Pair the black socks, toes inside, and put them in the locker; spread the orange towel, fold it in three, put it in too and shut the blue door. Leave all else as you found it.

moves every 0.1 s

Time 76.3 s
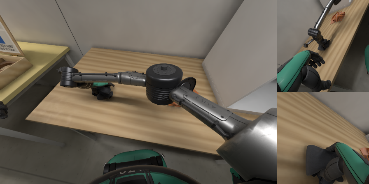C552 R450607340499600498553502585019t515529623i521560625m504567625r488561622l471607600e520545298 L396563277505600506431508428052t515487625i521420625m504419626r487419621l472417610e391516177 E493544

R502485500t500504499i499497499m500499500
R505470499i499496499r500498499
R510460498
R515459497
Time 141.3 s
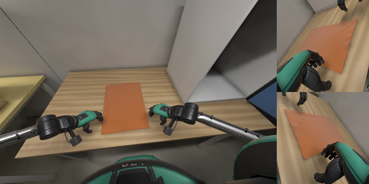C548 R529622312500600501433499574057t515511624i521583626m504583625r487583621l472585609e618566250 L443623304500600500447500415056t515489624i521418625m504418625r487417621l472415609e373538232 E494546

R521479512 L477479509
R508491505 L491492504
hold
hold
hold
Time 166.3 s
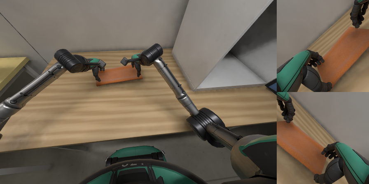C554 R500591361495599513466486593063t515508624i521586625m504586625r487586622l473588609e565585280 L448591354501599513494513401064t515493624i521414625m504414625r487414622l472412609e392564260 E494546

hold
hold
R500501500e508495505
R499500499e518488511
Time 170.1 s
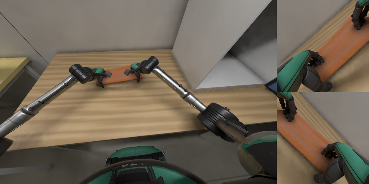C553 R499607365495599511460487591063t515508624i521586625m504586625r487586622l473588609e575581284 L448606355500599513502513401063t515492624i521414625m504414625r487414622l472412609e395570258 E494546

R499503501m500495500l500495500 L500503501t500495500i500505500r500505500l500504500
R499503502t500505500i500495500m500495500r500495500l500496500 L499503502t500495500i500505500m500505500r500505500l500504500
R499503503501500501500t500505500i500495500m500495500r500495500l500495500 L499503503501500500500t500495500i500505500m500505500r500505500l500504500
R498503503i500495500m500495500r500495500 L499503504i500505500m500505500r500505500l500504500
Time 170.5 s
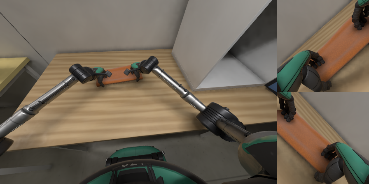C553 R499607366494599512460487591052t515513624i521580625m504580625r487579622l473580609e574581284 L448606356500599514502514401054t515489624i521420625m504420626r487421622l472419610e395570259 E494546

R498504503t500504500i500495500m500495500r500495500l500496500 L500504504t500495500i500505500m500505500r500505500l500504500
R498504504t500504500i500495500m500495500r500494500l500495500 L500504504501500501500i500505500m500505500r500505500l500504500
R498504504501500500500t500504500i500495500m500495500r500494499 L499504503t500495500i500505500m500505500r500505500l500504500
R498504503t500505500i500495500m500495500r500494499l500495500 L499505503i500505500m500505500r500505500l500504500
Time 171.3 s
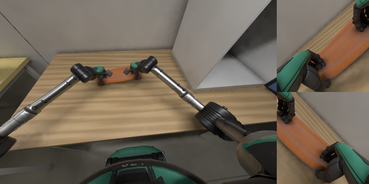C553 R497607369493599514460484590035t515519624i521569626m504569625r487568622l473569609e573580285 L448606359499599516502516401038t514484625i521430626m504431626r487433622l472428609e396570260 E494546

R499506504t500505500i500494500m500495500r500494500l500495500 L499506505t501494500i500506500m500506500r500505500l500505500
R499506504500500500500t500506500i500494500m500495500r500494500l500495500 L499506504t500494500i500506500m500506500r500505500l500505500
R499506504t500506500i500494500m500495500r500494500l500495500 L499506504500500500500t500493500i500506500m500506500r500505500l500506500
R499506504t500506500i500493500r500494499l500495500 L499506504t500493500i500506500m500506500r500505500l500506500
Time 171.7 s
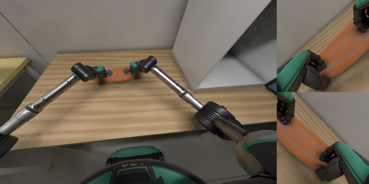C553 R497608370493599515460483590024t515524625i521563626m504563625r487561622l472563609e572580285 L448606361500599517502517401027t515479625i521437626m504437626r487439622l472435610e397571261 E494546

R499506503t500506500i500493500m500496501r500494499l500495500 L499507504t500493500i500506500m500506500r500505500l500506500
R499507503t499507500i500493500m500496501r500494500l500495500 L499507504t500493500i500507500m500506500r500505500l500506500
R499507504t499507499i500492499m500496500r500495500l500495500 L499507503t500492500i500507500m500505500r500505500l500506500
R498508504t499508499i500498499m500495500r500494500l500495500 L499507503t499491499i500507499m500505499r500505500l500506500
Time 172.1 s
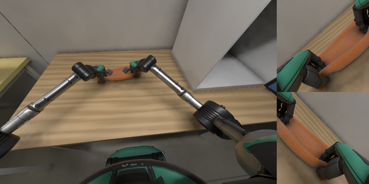C553 R496607372493599515460483590014t515528625i521557626m504558625r487555622l472557609e571580286 L447606362500598517502517402017t516475625i521443626m504443626r487445622l472442610e397571262 E494546

R498508504t500504499i500499499m500495500r500493499l500494500 L499508504t499496499i500508499m500506500r500505500l501506500
R499508504r500494499l500494500 L499508504i500503499r500506500l501506500
R499509503m500496500r500495499 L499508504i500501499m500505500r500505500l501505499
Rm500496500 Lt499487498i499505499m500502499
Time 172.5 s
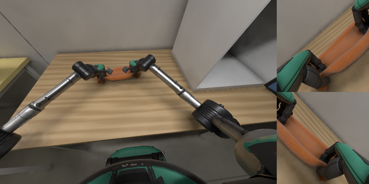C553 R496607373493599515460483590011t515528625i521555625m504553625r487550622l472550610e570580287 L447606364500598517502517402014t516478626i521450626m504448626r487451622l473450610e398571263 E494546

R500504502498500499500m500496500 L499504502498500500500t500475494i499509497m500504498
R500496503497500499500t500510498i500498499m500499500r501499500l501501500 L499496503497500500500t502465489i499514494m500506496
R499487505497500499500t501522494i500492497m501496498 L499487505497500500500t502463487i498517493m500508496
R499478507498500499500t503532489i499486495m501494497l500501500 L499478506497500500500t502466487i497517492m501509496
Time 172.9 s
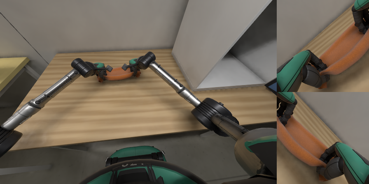C554 R496605373494599513460486590009t515530625i521555625m504552626r487549622l473550609e569578288 L447604364500599515502515401007t518471625i526450626m504448625r487452622l473451609e399570263 E494546

R499472507t503532487i499485494m501492496 L499472507m501509496
R499469507i499485494r500498499l500499500 L498469508t501466487i494518492m501509496
R499476506t503531487i499484493m501490495 L499476506i497520491e500489510
R499488504499500500500 L500487503m501509496
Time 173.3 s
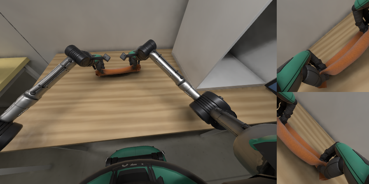C553 R495595376494599512460487590006t515532625i521554625m504553626r487549622l472550609e567573292 L447593366500599513502513401006t516470625i522449626m504449625r487452622l473451609e399566268 E494546

R500497501t503531487 Lt502466486m501510495
hold
hold
hold
hold
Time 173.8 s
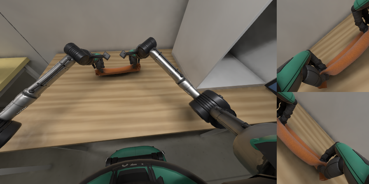C553 R495593376494599511460488591006t515532625i519554625m505553626r487549622l473549609e567573293 L447592367500599513502513401005t516470625i522449626m503449625r487452622l473451609e399565268 E494546

R510492485499501499500 L508492487498502500500
R519483471498502499500e524503493 L517484474497503500500
R525478463497502499500 L522479467497504501500m501510496
R526478462497502498500 L523479467497504501500
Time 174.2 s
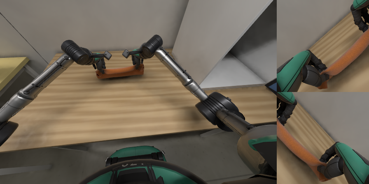C554 R501587367495599509461490592006t515532625i519554625m505553626r487549622l473549609e574574290 L453587358500599510499510401005t516470625i522449626m503450625r487452622l473451609e398565267 E494546

R525479463497502498500 L523478468497504500500
R524479464496502498500 L522479468496505500500
R524479464496501498500 L521479467496505500500t502465486
R525478463496501498500 L522479467496504500500
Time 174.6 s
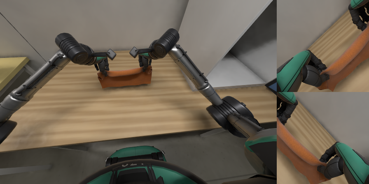C554 R511579352497600506463493593006t515532625i519553625m505553626r487549622l473549609e583574286 L462578344500600506492506401005t517470625i522449626m502451626r487453622l473451609e397564268 E494546

R526479463496502498500 L522479468496504501500
R525479463496502498500 L522479468496505501500e506494511
R525479464496502498500 L522479468496505501500e507493512
R524480466496502498500e520489495 L521480469497504500500
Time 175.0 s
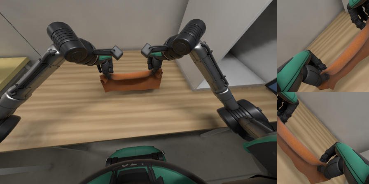C554 R519571338499600502465497594006t515532625i519553625m505553626r487549622l473549609e591573282 L470571333500600502487502401005t517470625i522449626m502451626r487453622l473451609e400562272 E494546

R516487478e516489498 L513487480
R507494491
hold
hold
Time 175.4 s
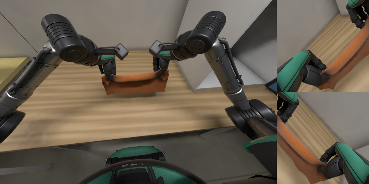C553 R524567331499600500467500594006t515532625i519553625m505553626r487549622l473549609e595570281 L474567326500600501484501401005t517470626i522449626m502451626r487453622l473451609e402562274 E494546

L499500500
hold
hold
hold
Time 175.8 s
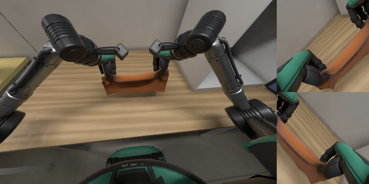C553 R524567331500600500467500594006t515533625i519553625m505553626r487549622l473549609e595570282 L474567326500600501484501401005t517470626i522449626m502451626r487453622l473451609e402562274 E494546

B497495498
B492487496
B486478495
B481470493
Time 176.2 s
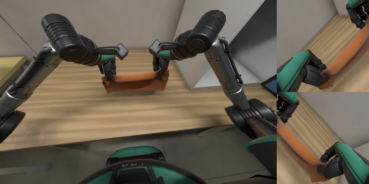C554 R524567330500600499467501594006t515533625i519553625m505553626r487549622l473549609e598570280 L475567326501600500484500401005t517470626i522449626m502451626r487453622l473451609e405562273 E494546

B477463491
B475459490
B474458490
B473457489
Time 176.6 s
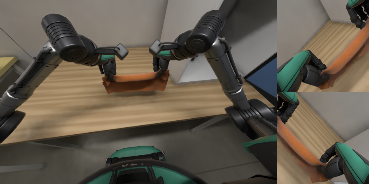C553 R524567331500600500467500594006t515533625i519553625m505553626r487549622l473549609e595570282 L474567326500600500484500401005t517470626i522449626m502451626r487453622l473451609e402562274 E494546

B474458489
B476462491
B480468492
B484475494
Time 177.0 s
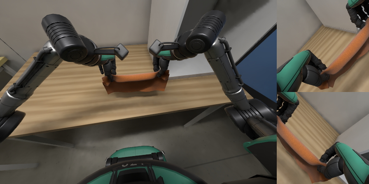C553 R524567331499600500467500594006t515533625i519553625m505553626r487549622l473549609e594570282 L474567326500600501484500401005t517470626i522449626m502451626r487453622l473451609e401562275 E494546

B489483496
B495491498
B500491498
B502482496
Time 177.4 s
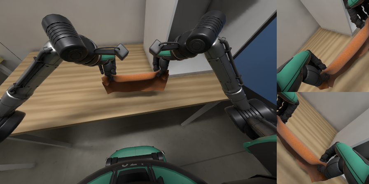C553 R524566331499600500467500594006t515533625i519553625m505553626r487549622l473549609e595570282 L474567326500600501484501401005t517470626i522449626m502451626r487453622l473451609e402562275 E494546

B503469494
B505457491
B506447489
B506441488
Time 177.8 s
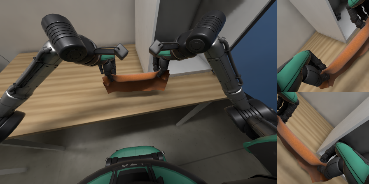C553 R524566331500600500467500594006t515533625i519553625m505553626r487549622l473549609e595570282 L474567326500600501484501401005t518470626i522449626m502451626r487453622l473451609e402562274 E494546

B506441488
B506443488
B506449489
B505458491
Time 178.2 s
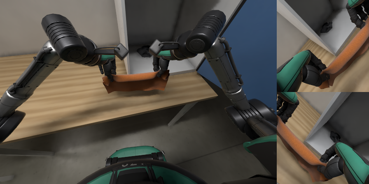C553 R524567331499600500467500594006t515533625i519553625m505553626r487549622l473549609e594570282 L474567326500600500484500401005t518470626i522449626m502451626r487453622l473451609e401562274 E494546

B503471494
B501484497
hold
hold
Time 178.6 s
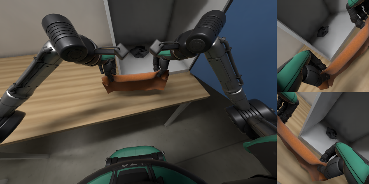C553 R524567331499600499467500594006t514533625i519553625m505553626r487549622l473549609e594570281 L474567326500600500484500401005t518470626i522449626m502451626r487453622l473451609e401562274 E494546

R499500500
hold
hold
hold
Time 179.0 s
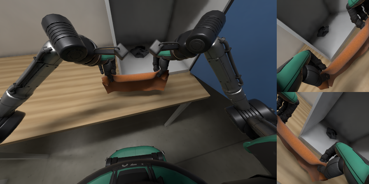C554 R524567331500600499467500594006t514533625i519553625m505553626r487549622l473549609e595570281 L474567326500600500484500401005t518470626i522449626m502451626r487453622l473451609e402562274 E494546

hold
R499499500 L499500500
R500500500 L500500500
R501500500
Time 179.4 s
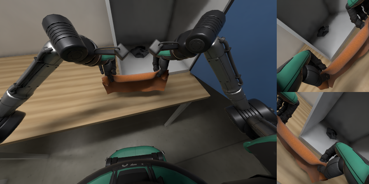C553 R524566331500600500467500594006t514533625i519553625m505553626r487549622l473549609e595570282 L475567326500600500484500401005t518470626i522449626m502451626r487453622l473451609e402562274 E494546

hold
E490488
E472466
E456445
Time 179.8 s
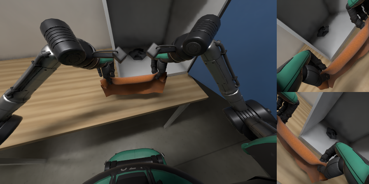C551 R521567331500600499464500593006t514533625i519553625m505553626r487549622l473549609e593571284 L471568324500600500488500401005t518470626i522449626m502451626r487453622l473451609e401562270 E492543

E453442
E466458
hold
hold
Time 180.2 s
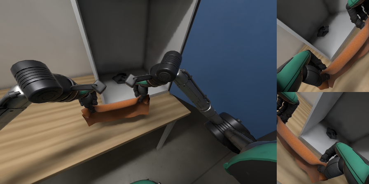C540 R506570330500600499450500587006t514533625i519553625m505553626r487549622l473549609e584574294 L458571316500600500503500400005t518470626i522449626m502451626r487453622l473451609e396565252 E484532

hold
hold
hold
hold
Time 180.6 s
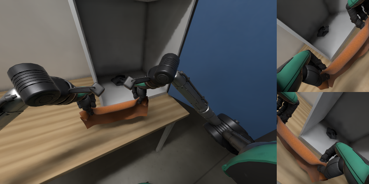C539 R505571329500600499449500586006t514533625i519553625m505553626r487549622l473549609e583574295 L457571315500600500504500400005t518470626i522449626m502451626r487453622l473451609e396566250 E483531

hold
R520499511502500501500 L521498507502495500500
R540498523503499502500 L542497514503490501500
R552498529504499503500 L555496517504488502500e541491547
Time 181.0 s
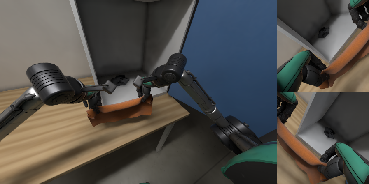C539 R510570332499600501449499586006t514533625i519553625m505553626r487549622l473549609e592573291 L463571317500600502509502400005t518470626i522449626m502451626r487453622l473451609e404566258 E483531

R552498530504499503500 L554496518505488502500e535477544
R545498531505499502500 L548497520505488501500e531466540
R537498533505499502500 L539498523505488501500e529461534
R525498539505500503500 L526498532506492501500m503509495e521463524
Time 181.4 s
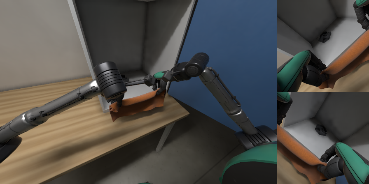C539 R531570347495600508447491584006t514533624i519554625m505553626r487549622l473549609e603570281 L485570326497600508528509404005t516470625i522449626m502451626r487453622l473451609e417554274 E483531

R514499545506500503500 L513499541507496501500e512467515
R502500551507500504500 L500500549507499502500e506477508
R494499554507501504500m500489495 L492500553508500502500e505486505
R488500554507501504500 L487501553508500502500
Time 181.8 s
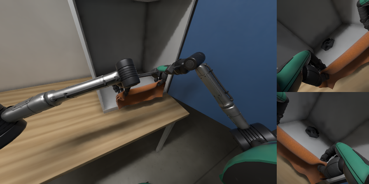C539 R534570364490598514447483583005t515533624i519554625m505554626r487549622l473549609e599571286 L488570343494598516531517406005t517469625i522449626m504450626r487453622l473451609e422544279 E483531

R485501552508501504500i501483493 L485502552508500502500
R482503550508501505500 L481502551508501502500
R480504548508500505500 L479504549509501502500e503498501
R477504547508500504500t503531487m499488494 L477505548509500502500e504498501
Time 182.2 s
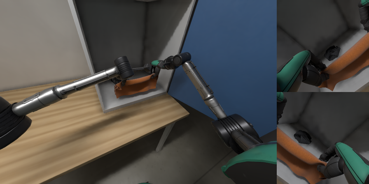C539 R527571388484596524449471581005t516534624i523554626m505554627r487549622l473549609e588572295 L481571367491596528530529409005t517469625i522448626m504450627r487453622l473451609e424543280 E483531

R476504547508501504500 L476505547509500502500e506500502
R475506545508501505500 L476507545509500503500e508502503
R477508542508500505500m502488494 L478508542508501503500
R480511534506500503500 L481511535506501502500
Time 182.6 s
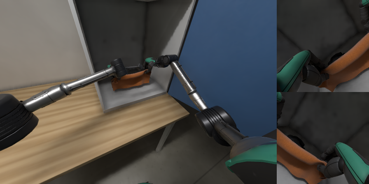C539 R518574408478592533452460578005t517534624i523555626m503553627r487549622l473549609e575570302 L472573386487592538528540413005t517468625i522448626m504449627r487453622l473451609e429543281 E483531

R485515525504500502500i496482492 L486516526504500501500
R491520512502500500500 L492522513502500500500
R497524500500500499500i498481492 L499526501500500499500
R504526489497501498500 L504527489497500498500
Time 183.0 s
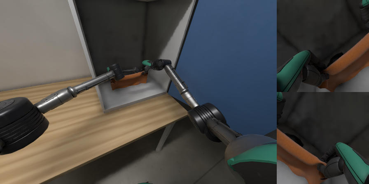C539 R515580414477591536452458577004t517535624i516555626m505553627r487548622l473549609e569570304 L469580393487591540528542414005t517468625i522448626m504449627r487453622l473451609e433546282 E483531

R508527481496501497500r500499500 L508528481495500498500
R511526476494500496500 L511527476494500498500e493510495
R511525474493500496500 L512526475492500497500e494508496
R511522475491500495500 L512522475490500496500
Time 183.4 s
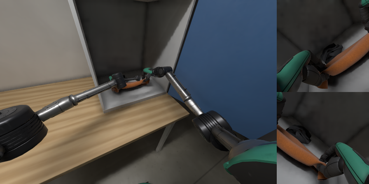C539 R518592406482594530450465580004t518534625i520554626m505552627r487548622l473549609e575575298 L472592385489594533529535411005t517468625i522448626m504449627r487453622l473451609e430551280 E483531

R510521476490499493500 L511520475489500496500
R511516477490499493500 L510516477489500497500
R509513479490500494500 L510514480489500497500
R506508487 L507508487493500498500
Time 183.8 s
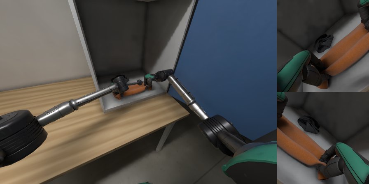C539 R524601395491598515448482584004t518534625i520553626m505552626r487547622l473549609e580576295 L478600374494598517531518407005t517469625i522449626m504450626r487453622l473451609e430554279 E483531

hold
hold
R500500500499499499500
hold
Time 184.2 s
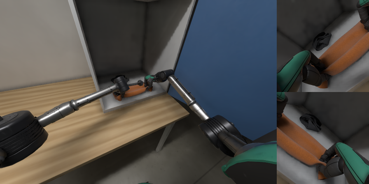C539 R524602394492599513448485584004t518533625i520553626m505551626r487547622l473549609e580576295 L478601372495599515531516406005t517469625i522449626m504450626r487453622l473451609e430554279 E483531

hold
R500499500t500531487i500483493 L500500500t502466487i497519492m501510495l499500501
Rt499518493i501494497m499500498r499509502l497509502 Lt500479493i499506497m500499498r499491501l497491503
R500498500t496495499i500517501m499518501r498524502l496524503 L500499500t498504499i500484501m499483501r498477502l497476503
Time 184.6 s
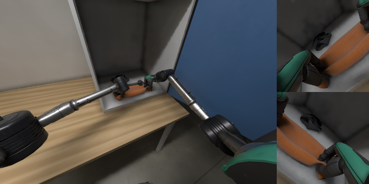C539 R524601394492599513447485584005t520533625i524554626m504553626r487552623l471553611e580576295 L478601372495599515531516406007t517469626i522447626m504448626r487449622l471447611e430554279 E483531

Rt495477500i497531500m499529500r499536500l499532501 Lt498520499i499468500m499467499r500464500l499468501
R500498500t496471500i498529499m500532499r501526499l502528498 Lt498525499i499471499m500470499r500474500l502471498
Rt498477499i499520498m500520498r502513498l503517497 L500498500t499522499i498481498r502487498
R500498500t499491499i499507499r502507499l502509498 Lt500509499i499491498m501492499r501493498l502492498
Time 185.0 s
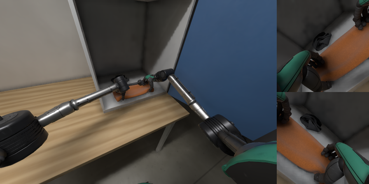C539 R524601394492599513447485584063t515508624i521585625m504586625r487582622l472586610e580576296 L478601372495599515531515406061t515492624i521417625m504416625r487419622l472414610e430554279 E483531

Rt500499500m500501500 L500498500t500502500i500497500m500498500r501495499
R500498500 L500498500
R500497499 L500496499t500499500
R500492498 L502484494
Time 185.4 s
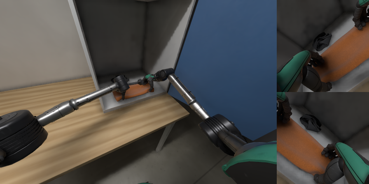C539 R524600394492599513447485584063t515508625i521586625m504586625r488586622l472589609e580576296 L478599372495599514531515406063t515492624i521415626m504414625r487414622l472412609e430554279 E483531

R501487497 L505471489e492488501
R503484495 L509464481e490485501
R504483493 L512465473499500500500
R505483491 L514470463498500499500
